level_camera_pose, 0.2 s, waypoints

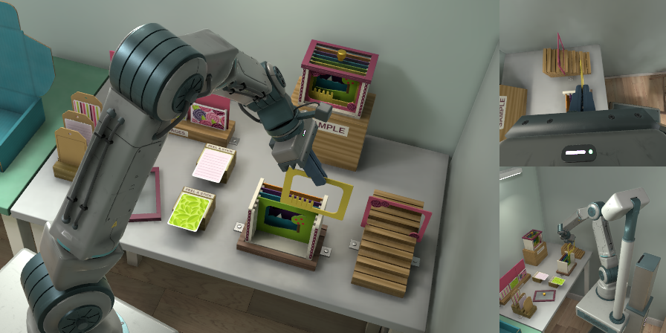R 192 910 875, 56 81 -16, -29 1 -96, 2. Camera 1158, 5 71 70, 100 -7 0
R548728469556581484471501404002

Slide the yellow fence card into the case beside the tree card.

R539728473555582483471500404000
